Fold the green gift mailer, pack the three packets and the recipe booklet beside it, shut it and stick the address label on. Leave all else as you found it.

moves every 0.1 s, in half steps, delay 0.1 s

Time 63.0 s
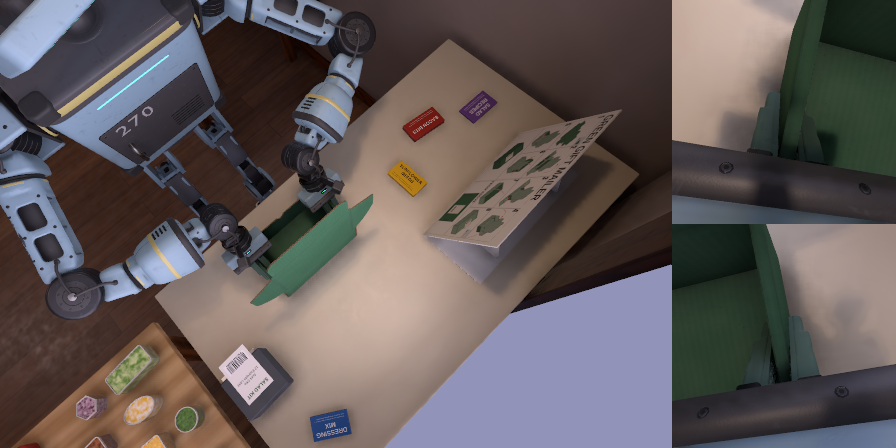C571 R434756302536584461426500433010e352693281 L478759341535586462426500433010e492692429

R501510498
R501520498 L499508497
R500528496
R500534496 L499516497
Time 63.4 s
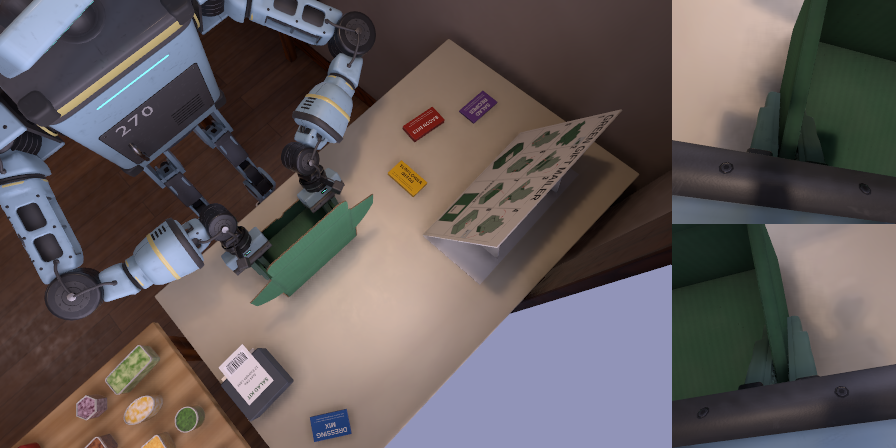C571 R434756302536585461426501433009e352693281 L478759341535586462426500433010e492692429

R500540496 L499522497
R499546497 L499526497
R499548497501500503509 L499528497
hold
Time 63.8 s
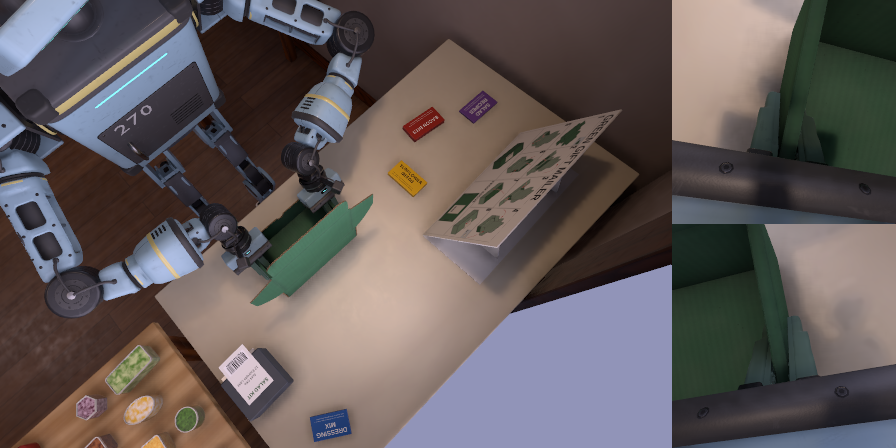C571 R434756302537584460426500433009e352694282 L478759341535586462426501433010e492692429

hold
R503530495
hold
L501530498
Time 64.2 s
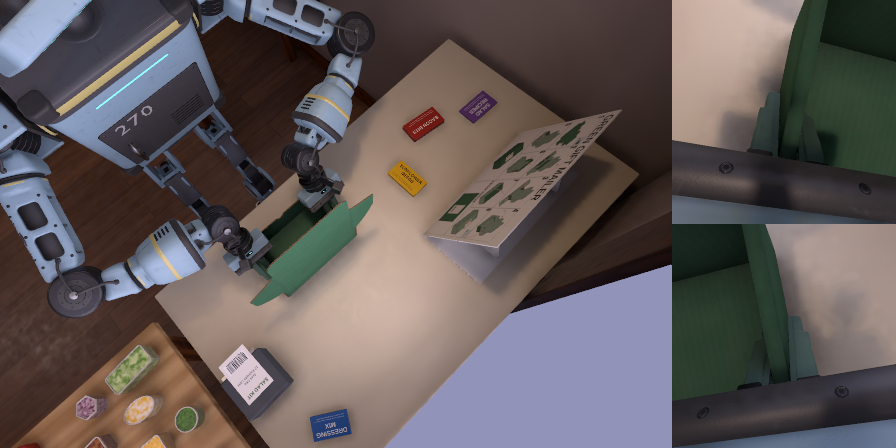C571 R434759302535586462426500433010e352694282 L478759341535586462426501433010e492693429

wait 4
R503532495 L499532497
R503536495497500496510 L499536497496500498510
hold
R501532494496500498506 L501530498496500498505
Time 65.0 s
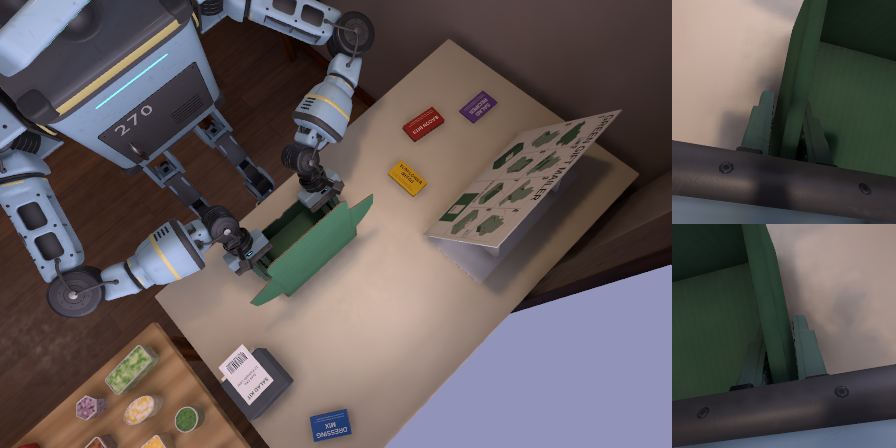C571 R434759302535586463426501433019e352695282 L478759341534586462426500433020e492693429

R502512492 L503512499e500502500
R503488490494500499505 L503488499498498495505
R503462490502502505500e505472489 L504460497505498503500
R502440496515502514500e512454486 L503434499515498514500
